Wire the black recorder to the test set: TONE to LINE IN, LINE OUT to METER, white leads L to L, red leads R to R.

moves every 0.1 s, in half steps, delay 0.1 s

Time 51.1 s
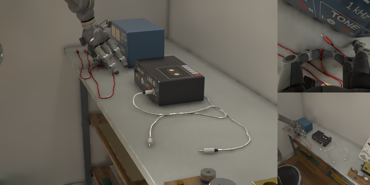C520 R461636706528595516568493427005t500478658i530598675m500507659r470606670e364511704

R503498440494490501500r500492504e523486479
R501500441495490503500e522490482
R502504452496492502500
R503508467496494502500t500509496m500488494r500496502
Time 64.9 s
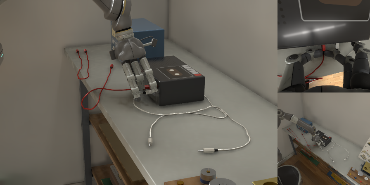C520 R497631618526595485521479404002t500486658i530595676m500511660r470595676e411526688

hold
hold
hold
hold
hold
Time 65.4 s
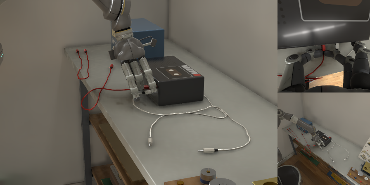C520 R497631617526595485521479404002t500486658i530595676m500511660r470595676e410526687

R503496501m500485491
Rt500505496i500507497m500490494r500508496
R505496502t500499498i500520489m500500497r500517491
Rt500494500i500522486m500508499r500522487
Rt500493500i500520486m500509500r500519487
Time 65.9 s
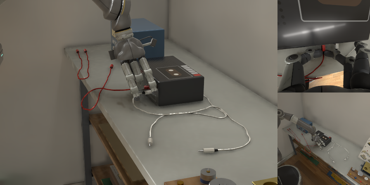C520 R497631617526595485521479404006t500484658i530611667m500513659r470610668e411526687

Rt500494500i500513489m500508501r500514489
Rt500497500m500503501r500509493
hold
R498500501i500502499e500506504
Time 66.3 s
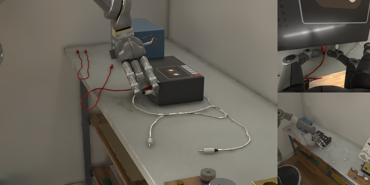C520 R497631618526595485520479404017t500478658i530624657m500519660r470624658e411526687

R498496501
R494486501r500502498
R488476506500498500500t500499500m500501500
R478468523499492498500
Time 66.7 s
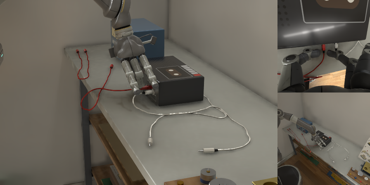C520 R496628618526595485521479404018t500478658i530625657m500519660r470623659e408525688

R470464543501486497500
R463464571500480496500m500501500
R459468594500474496500e416454528
R458474610500468496500e413456523
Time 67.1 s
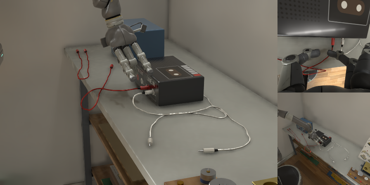C520 R488620633531594489534478409019t500478658i530625657m500521660r470623659e393514693

R462478612502466495500e413456511
R462480612504464495500e419458500
R463482614504464495500e425460494
R464486616504464495500e434464487
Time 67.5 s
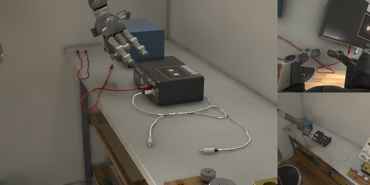C520 R480615659537593500557477421020t500478658i530625657m500521660r470623659e374505694

R465492615505464497500
R468502611509462500500
R469516609512462501500
R475532594515464503500
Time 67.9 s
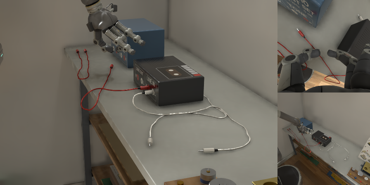C520 R472616684536592516577480439020t500478658i530625657m500521660r470623659e366498689

R481546580516468505500e537500485
R488546556514476506500
R492540536513484507500
R498526517507490505500
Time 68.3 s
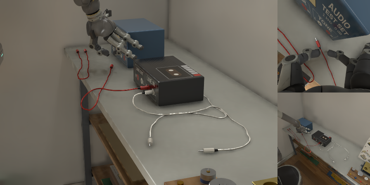C520 R469625698528591531588489454020t500478658i530625657m500521660r470623659e374500687

R501514506504496503500
hold
hold
hold
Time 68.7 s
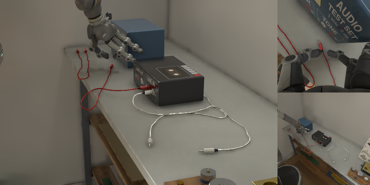C520 R468627699526591533589490455020t500478658i530625657m500521660r470623659e376500687

hold
R501506502
R500514504
R500528509500502500500
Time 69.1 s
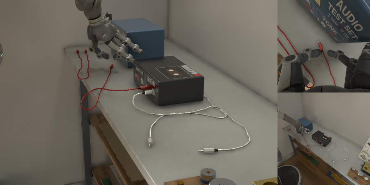C520 R469629700526591533589491455020t500478658i530625657m500521660r470623659e376501688

R499540512500504500500
R500538509500504500500
R501532506t500504501m500495500r500502498
R501520502t500505501
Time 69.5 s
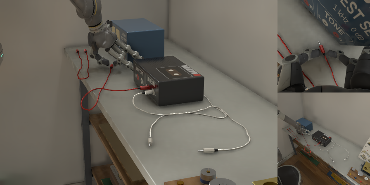C520 R469637702527591532588491453019t500478658i530625657m500520660r470623659e380506692

R500510500t500505500m500495500
Rt500499500m500495500
R499502498m500495500
Rt500500499m500498498r500502498
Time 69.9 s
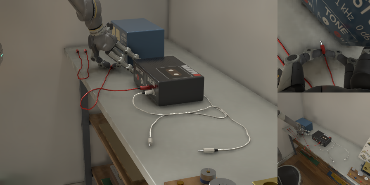C520 R469638702527591532588491453010t500481658i530625657m500514661r470622659e381506692

Rt500503498i500497503m500496496r500499500
Rt500506497i500493506m500492495r500496503
Rt500507497i500491508m500490495r500493505
Rt500505498i500492506m500493497r500493505
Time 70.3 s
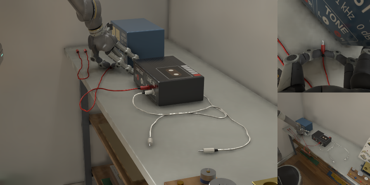C520 R469638702527591532588490453006t500482657i530619662m500511658r470617664e380506692

Rt500506497i500492506m500492496r500494505
Ri500493505r500494504
R499502503503500501500t500507497i500497502m500490496
R499502503r500494504
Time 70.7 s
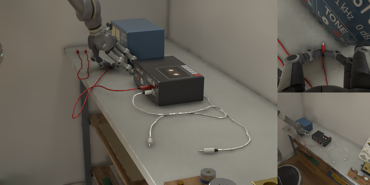C520 R469638702528591532588489453006t500483657i530607671m500512659r470614666e380506692

Rm500490495r500492505
hold
hold
R498500501t500508496m500489494r500492505
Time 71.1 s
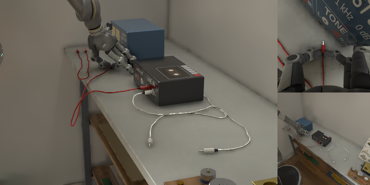C520 R469638702528590532588489453005t500483658i530605672m500512660r470613666e380506692

R497496499
R493494490502498504500
R490490476499494503500r500492505
R486492460498492501500r500492505
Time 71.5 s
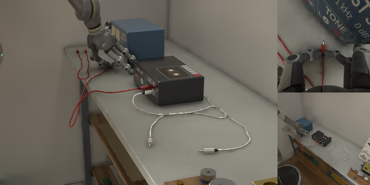C520 R467636698527591532589489456005t500483658i530605672m500512660r470605671e380504690

R481496451498490501500t500507496r500492504e507488478
R482504457499490503500
R488510472499494503500m500490494
R494512485498498501500t500503499i500501499m500495498r500499501
